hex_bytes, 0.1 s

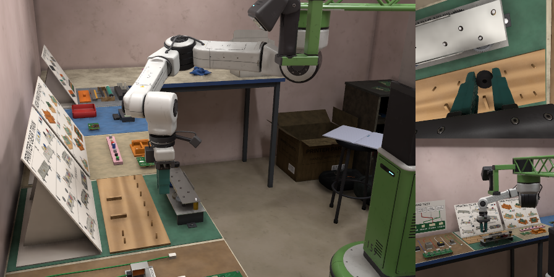R -111 528 1088, 0 100 0, 23 0 -97, 25. Base. Camera 626, 1 34 94, 100 -2 0

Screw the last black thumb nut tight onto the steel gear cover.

89E8617F78007F55ADFF0800800800
